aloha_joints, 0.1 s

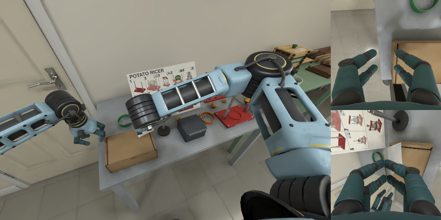R joints 104 33 -102 123 -119 83 96, 479 -70 213, 59 -3 -81, -81 3 -59, 0, tips 19 -8 129, 19 3 129, -19 8 129, -19 -4 129. L joints 86 37 -90 94 -102 82 -34, 533 132 141, 17 -1 -98, -5 -100 0, 36, tips 19 26 131, 19 -26 131, -19 -26 131, -19 26 131. Torso joints 703. Base. Head -22 44. Camera 130 -31 607, 67 -27 -70, -37 -93 0
[1.493, 0.639, -1.568, 1.648, -1.781, 1.429, -0.602, 0.32, 0.019, 0.026, 0.131, 0.019, -0.026, 0.131, -0.019, -0.026, 0.131, -0.019, 0.026, 0.131, 1.806, 0.578, -1.782, 2.152, -2.084, 1.441, 1.681, 0.00, 0.019, -0.008, 0.129, 0.019, 0.003, 0.129, -0.019, 0.008, 0.129, -0.019, -0.004, 0.129, 0.703, 0.000, 0.000, 0.000, -0.383, 0.768]

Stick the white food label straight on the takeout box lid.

[1.493, 0.640, -1.568, 1.649, -1.781, 1.428, -0.602, 0.32, 0.019, 0.027, 0.131, 0.019, -0.026, 0.131, -0.019, -0.026, 0.131, -0.019, 0.026, 0.131, 1.769, 0.389, -1.778, 1.997, -2.135, 1.453, 1.727, 0.00, 0.019, 0.000, 0.126, 0.019, -0.010, 0.122, -0.019, -0.005, 0.122, -0.019, 0.010, 0.122, 0.703, 0.000, 0.000, 0.000, -0.383, 0.768]
